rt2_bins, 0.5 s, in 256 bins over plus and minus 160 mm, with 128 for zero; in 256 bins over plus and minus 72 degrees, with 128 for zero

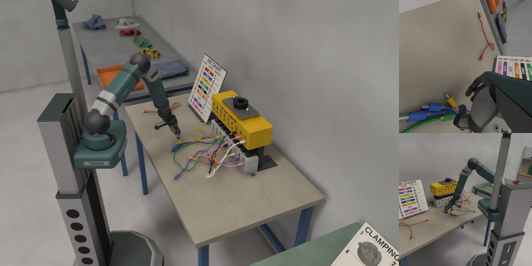R 394 401 866, 43 -21 -88, -5 97 -26, 13, tips 17 27 106, 17 67 107, 6 44 74. Base. Camera 516 -1315 2060, 0 83 -56, 100 0 -1

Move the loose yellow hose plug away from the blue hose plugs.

0 137 124 98 123 131 126 219 128 128 128 128 128 128 128 128 128 128 128 128
